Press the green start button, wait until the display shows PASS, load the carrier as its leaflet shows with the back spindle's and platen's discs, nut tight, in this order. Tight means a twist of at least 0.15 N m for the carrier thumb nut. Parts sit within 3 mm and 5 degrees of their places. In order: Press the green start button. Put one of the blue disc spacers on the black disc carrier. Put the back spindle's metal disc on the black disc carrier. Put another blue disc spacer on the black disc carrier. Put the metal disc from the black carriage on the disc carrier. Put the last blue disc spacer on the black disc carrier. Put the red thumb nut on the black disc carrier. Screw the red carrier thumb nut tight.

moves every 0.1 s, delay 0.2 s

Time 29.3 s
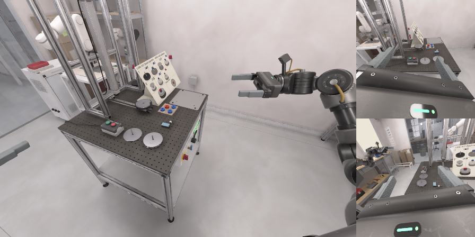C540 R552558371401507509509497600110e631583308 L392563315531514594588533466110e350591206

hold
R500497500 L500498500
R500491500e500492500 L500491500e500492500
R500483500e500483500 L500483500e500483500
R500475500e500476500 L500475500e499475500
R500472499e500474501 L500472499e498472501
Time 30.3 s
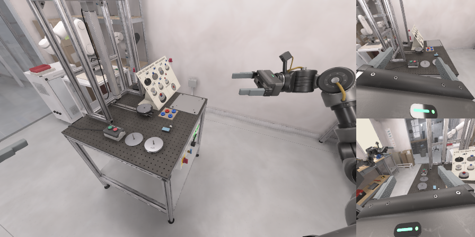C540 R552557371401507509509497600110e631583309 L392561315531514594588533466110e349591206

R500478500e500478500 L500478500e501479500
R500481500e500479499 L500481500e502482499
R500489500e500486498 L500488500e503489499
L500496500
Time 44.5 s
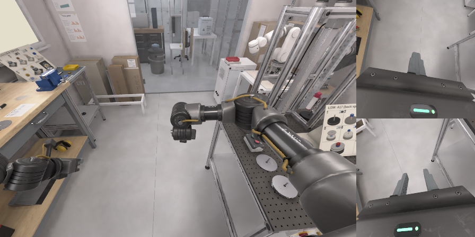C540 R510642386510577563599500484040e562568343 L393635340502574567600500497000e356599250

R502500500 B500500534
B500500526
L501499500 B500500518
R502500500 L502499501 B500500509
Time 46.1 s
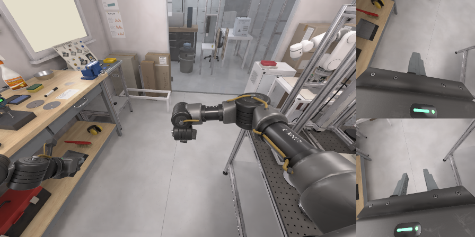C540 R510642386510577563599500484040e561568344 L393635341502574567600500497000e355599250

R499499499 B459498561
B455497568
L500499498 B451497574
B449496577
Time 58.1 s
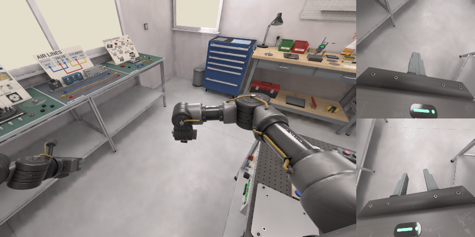C540 R511642386510577564599500484040e557568346 L394635341502574567600500497000e355599244

B500500415
B500500415
B500500415
B500500415
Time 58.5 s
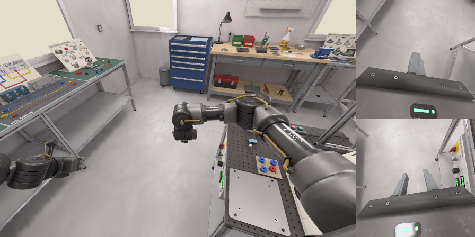C540 R511642386510577563599500484040e557568346 L394635341502574567600500497000e355599243

B500500416
B500500419
B500500423
B500500426
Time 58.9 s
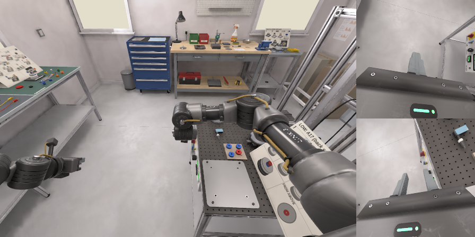C540 R511642386510577563599500484040e557568345 L394635341502574567600500497000e355599244

B499500431
B499500437
B500500443
B500500450
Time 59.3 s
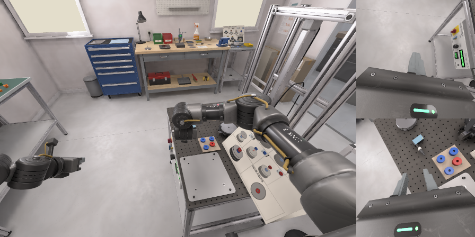C540 R511642386510577563599500484040e557568345 L394635341502574567600500497000e355599244

R499500500 L499500500 B500500458
B500500465
B500500473
R499500500 L499500499 B500500482
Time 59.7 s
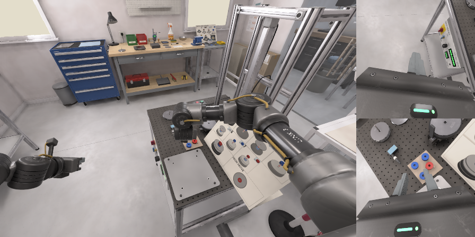C540 R511642386510577563599500484040e559568344 L394635341502574567600500497000e355599246

R498500500 L499500498 B500500491
hold
hold
hold
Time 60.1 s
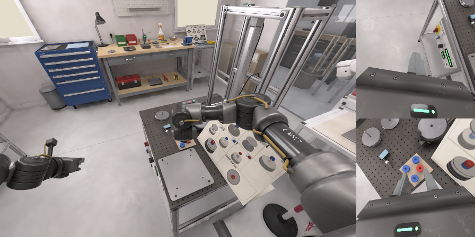C540 R510642386510577563599500484040e560568344 L393635341502574567600500497000e355599247

hold
R500502500
R497511503500499500500e498501500
R494523505500498500500e495505499
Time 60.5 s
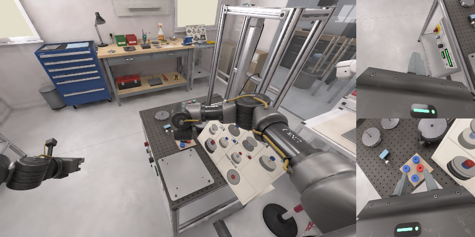C540 R511642386510577563599500484040e560568344 L393635341502574567600500497000e355599247

R492538508500496500500e494513497
R491548509500496500500e497527495
R494545506
R498536502
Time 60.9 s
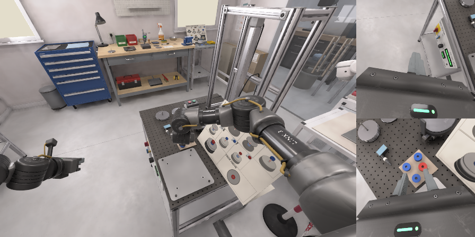C540 R508653389508577564599499487040e558571344 L393635341502574567600500497000e356599247

R499522500500499501500
R500512499
hold
R500501500
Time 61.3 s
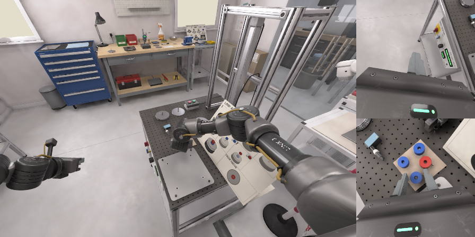C540 R507665390507577564599500489040e557579341 L393635341502574567600500497000e355599247

hold
R500500500500500500478
hold
hold
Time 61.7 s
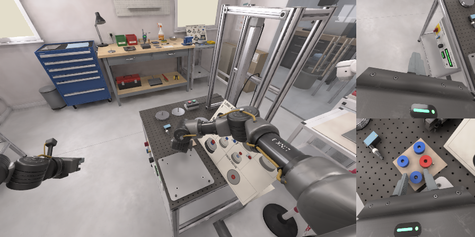C540 R507666390507577564599500489040e557580341 L393635341502574567600500497000e355599247

hold
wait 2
R501495500
R503486500500499500500
R510469498500496500500
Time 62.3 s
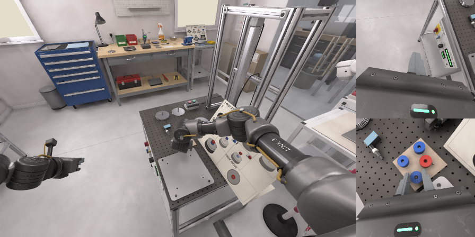C540 R507666390507577564599500489030e557580341 L393635341502574567600500497000e355599247

R520454495500492500500
R534446493500487500500
R544448490500483500500
R550451489500481500500
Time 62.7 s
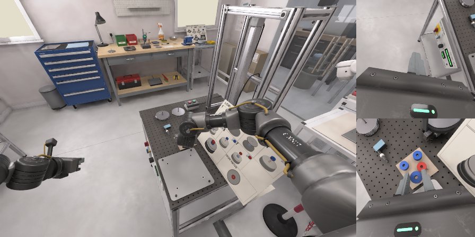C540 R512653388502577564600500497030e565573343 L394635341502574567600500497000e356599247

R552454488500480500500
R551453487500481500500
R550451487499482500500
R547448487499483500500e570471457
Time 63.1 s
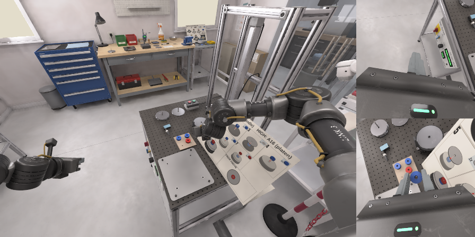C540 R531634384486576563598500521030e595559339 L393635341502574567600500497000e355599247

R546447488500485500500e562475454
R545446488500487500500e554476452
R546446489500489500500
R551451491499492500500
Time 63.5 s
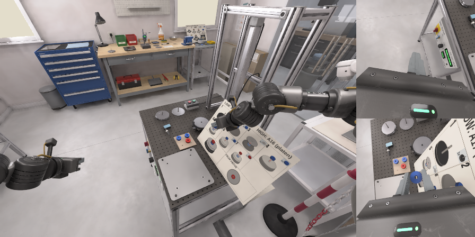C540 R549614379474576559591500541030e623549323 L393634341502574567600500497000e355599247

R557458493499495500500
R564470497500500500500
R568482499500504500500
R571498502500506500500
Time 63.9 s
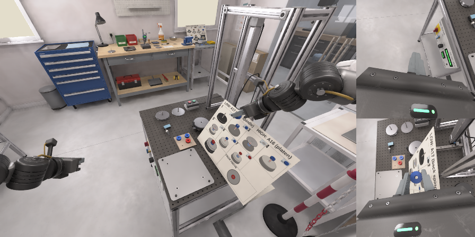C540 R569596376468577556587500550030e640544305 L393635341502574567600500497000e356599247

R571510502500505500500
R569523502
R565531502
R559539501500498500500
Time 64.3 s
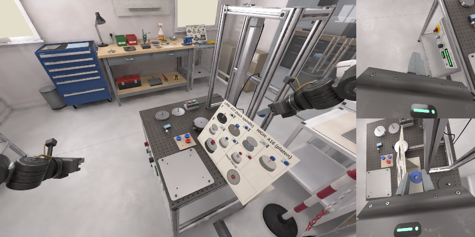C540 R596596376471577557589500545030e649548288 L393635341502574567600500497000e355599247

R555544501500496500500
R551548501500495500500
R548552500500495500500
R540552500501496500500
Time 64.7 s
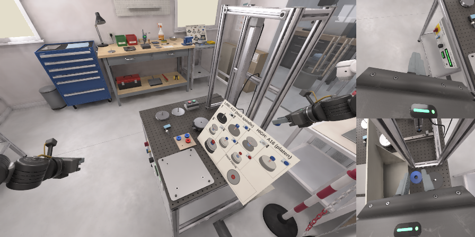C540 R619611377469577556588501548030e653553278 L393635341502574567600500497000e355599247

R532550500501497499500
R522545500501498499500
R515540499500498500500
R508534500
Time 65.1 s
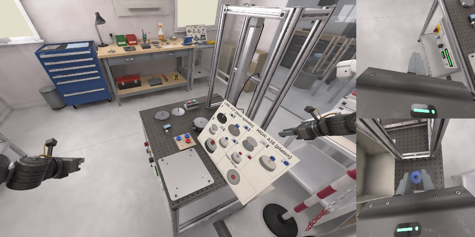C540 R634631377466577555585500553030e653556279 L393635341502574567600500497000e355599247

R504527500
R501519500e498501509
R500511499
R500504500
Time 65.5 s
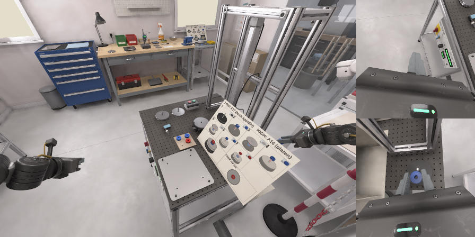C540 R637644377465577554584501554030e651559284 L393635341502574567600500497000e355599247

hold
hold
hold
R496502509
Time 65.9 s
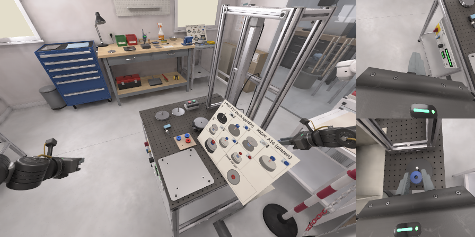C540 R637646377465577554584500554030e651559285 L393635341502574567600500497000e355599247

R492505517
R491508521
R493511518500499499500
R495510510500495499500
R497507503500490500500
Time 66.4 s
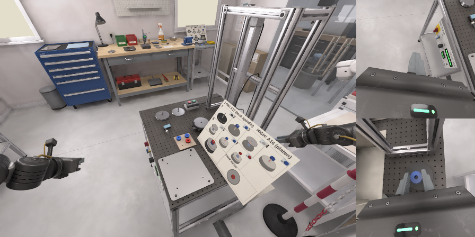C540 R635648382465577554584501554030e648560291 L393635341502574567600500497000e355599247

R500505499500486500500
R499504499500485500500
R500503500500488500500
R500503500500492500500
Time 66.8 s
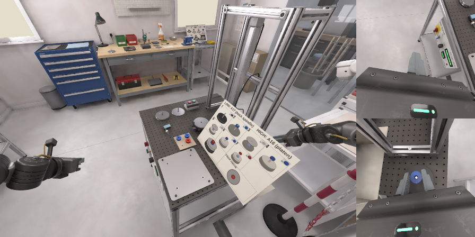C540 R634651385459577550577500563030e645562297 L393635341502574567600500497000e355599248

hold
hold
hold
hold
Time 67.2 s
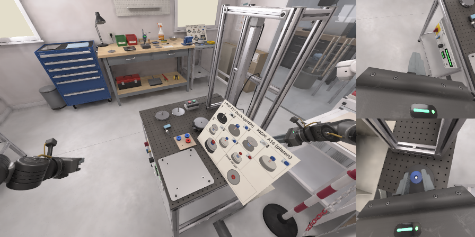C540 R634652384453577544569501572030e642563300 L393635341502574567600500497000e356599247

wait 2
R500507500
R500515500
R501524500
R501527501
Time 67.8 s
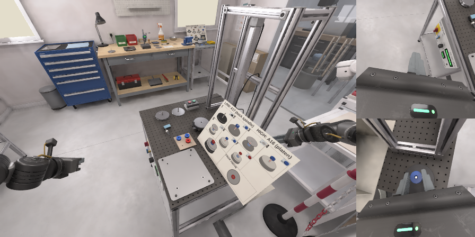C540 R634653385453577544569500572030e642564301 L393635341502574567600500497000e356599248

R500523501
R501515500
R500508500
R501504500501500500514
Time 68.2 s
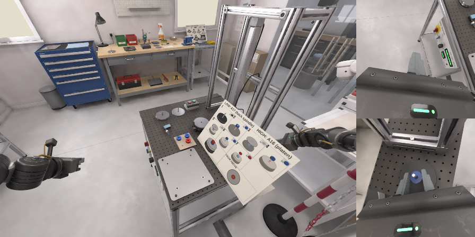C540 R634662384453577544569501572030e639570303 L393635341502574567600500497000e356599247

R500502500500499500513
hold
hold
hold
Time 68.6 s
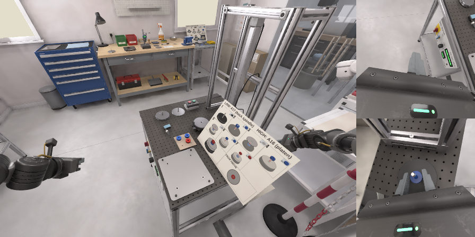C540 R634664384453576544569500573040e639572304 L393635341502574567600500497000e355599248

hold
R500500500
R500499500
R501491499
R501479498500501500540
R501461493501502500540
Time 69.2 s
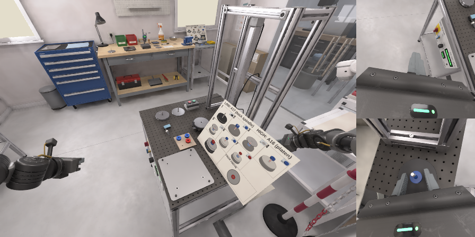C540 R634664384453577544568500573043e638572304 L393635341502574567600500497000e355599247

R500446487501504500540
R499437478500506500540
R497436472500508501534
R495438465500509501500
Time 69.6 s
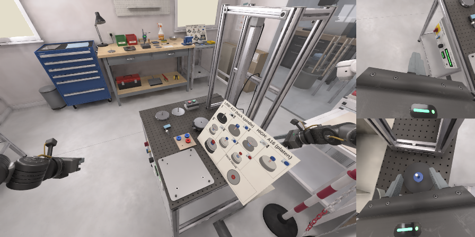C540 R634651382454576546571500571076e645562296 L393635341502574567600500497000e355599247

R493441462501511501500
R492443458501512501500
R491446455501514501500
R491448453500514501500e504517444
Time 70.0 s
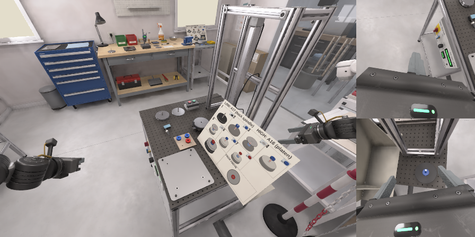C540 R632626370460576552579499561110e655556272 L393635341502574567600500497000e355599247

R491453454500514501500
R491459457501514501500
R492466462501513501500
R493474469500510501500
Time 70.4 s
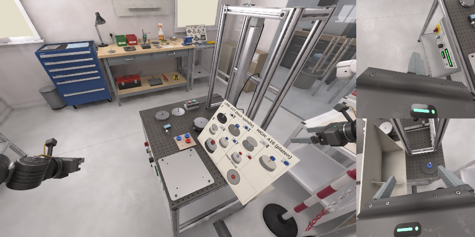C540 R629606352470574560589499545110e657562250 L393635341502574567600500497000e355599248

R495480476500508501500
R496487484500505501500e499496487
R498492490500503501500e499494490
R499496495e500493496
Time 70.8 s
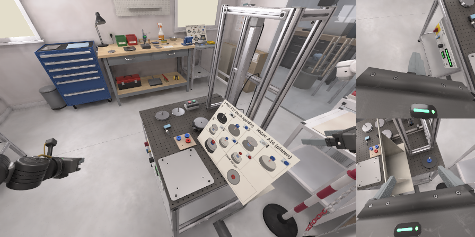C540 R626595339479573565595499531110e656564239 L393635341502574567600500497000e355599248

R499498498
hold
hold
hold
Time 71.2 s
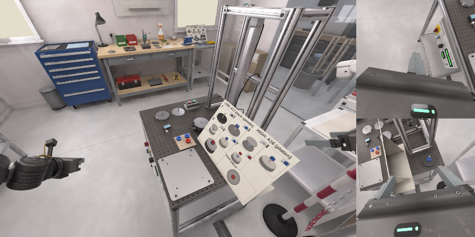C540 R626593336480573565596500529110e656562236 L393635341502574567600500497000e355599248

B500500502
B500500508
B500500518
B500500529
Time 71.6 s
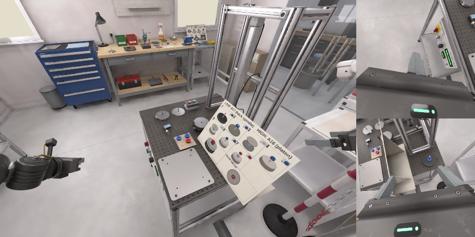C540 R626593336480573565596500529110e656562236 L393634341502574567600500497000e355599248

R499500501 L499500499 B500500539
L498500499 B500500548
R498499501 B500500555
B500500563
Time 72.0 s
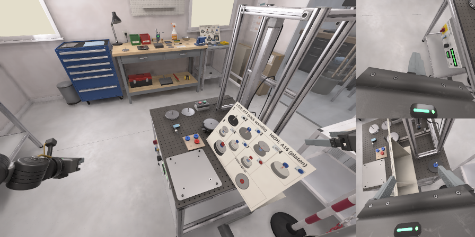C540 R626593336480573565596500529110e656562234 L393634341502574567600500497000e356599250

B500500568
B500500574
L499500499 B500500579
R499500500 B500500581
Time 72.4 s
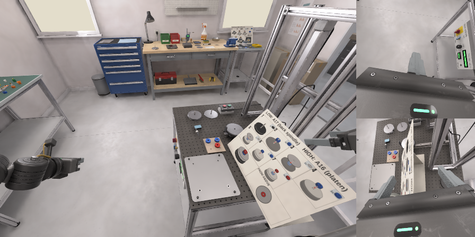C540 R625593337480573565596500529110e656562232 L393634341502574567600500497000e356599251

B500500584
B500500584
R500500500 B500500584
B500500581
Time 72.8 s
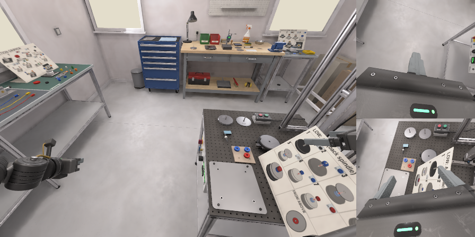C540 R625593337480573565596500529110e657562232 L393634341502574567600500497000e356599252

B500500578
B500500574
B500500569
B500500562
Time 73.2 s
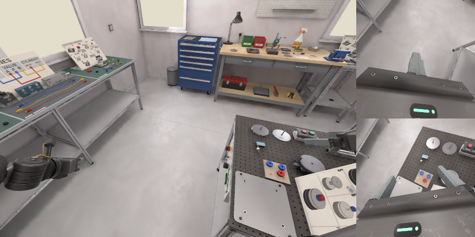C540 R625593337480573565596500529110e657562233 L393634341502574567600500497000e356599251

R501500499 L501500500 B500500554
B500500545
B500500537
B500500528
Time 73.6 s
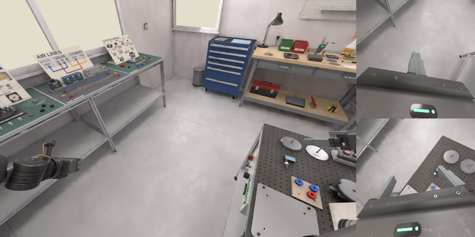C540 R625593337480573565596500529110e657562234 L393635341502574567600500497000e356599249

R501500499 L501500501 B500500518
hold
L501500501
R501500499
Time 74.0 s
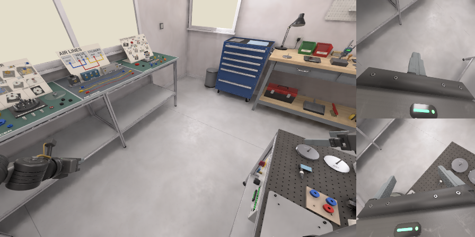C540 R626593336480573565596500529110e656562236 L393635341502574567600500497000e355599248

hold
hold
hold
R507503505500503500500
